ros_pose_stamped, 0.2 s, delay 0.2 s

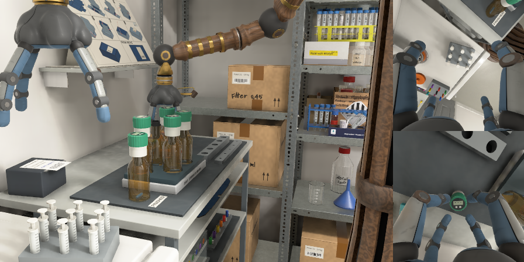R 684 -202 95, 0 0 -100, 18 98 0, 61, tips 0 -40 179, 41 0 179, 0 40 178, -41 0 179. L 476 452 291, 0 0 -100, -1 -100 0, 195, tips 0 110 179, 110 0 179, 0 -110 179, -110 0 179. Base. Camera -71 910 398, 48 -85 -22, -87 -49 1
right_pose: {position: {x: 0.6843, y: -0.2019, z: 0.0953}, orientation: {x: -0.089, y: -0.996, z: -0.002, w: 0.001}}
right_gripper: {position: 0.0607}
right_thumb: {thumb_x: 0.0000, thumb_y: -0.0403, thumb_z: 0.1789}
right_index: {index_x: 0.0408, index_y: -0.0004, index_z: 0.1792}
right_middle: {middle_x: 0.0002, middle_y: 0.0400, middle_z: 0.1785}
right_ring: {ring_x: -0.0406, ring_y: 0.0001, ring_z: 0.1787}
left_pose: {position: {x: 0.4763, y: 0.4516, z: 0.2911}, orientation: {x: 1.000, y: -0.005, z: -0.001, w: 0.000}}
left_gripper: {position: 0.1954}
left_thumb: {thumb_x: 0.0000, thumb_y: 0.1097, thumb_z: 0.1788}
left_index: {index_x: 0.1098, index_y: 0.0000, index_z: 0.1788}
left_middle: {middle_x: 0.0000, middle_y: -0.1098, middle_z: 0.1788}
left_ring: {ring_x: -0.1098, ring_y: 0.0000, ring_z: 0.1788}
base: {forward: 0.0000, left: 0.0000, turn_left: 0.000}

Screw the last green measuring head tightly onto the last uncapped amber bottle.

right_pose: {position: {x: 0.6843, y: -0.2018, z: 0.0632}, orientation: {x: -0.089, y: -0.996, z: -0.001, w: 0.000}}
right_gripper: {position: 0.0314}
right_thumb: {thumb_x: 0.0000, thumb_y: -0.0250, thumb_z: 0.1789}
right_index: {index_x: 0.0244, index_y: -0.0004, index_z: 0.1784}
right_middle: {middle_x: 0.0002, middle_y: 0.0268, middle_z: 0.1786}
right_ring: {ring_x: -0.0263, ring_y: 0.0001, ring_z: 0.1788}
left_pose: {position: {x: 0.4762, y: 0.4517, z: 0.2910}, orientation: {x: 1.000, y: -0.005, z: -0.001, w: 0.000}}
base: {forward: 0.0001, left: 0.0000, turn_left: 0.000}
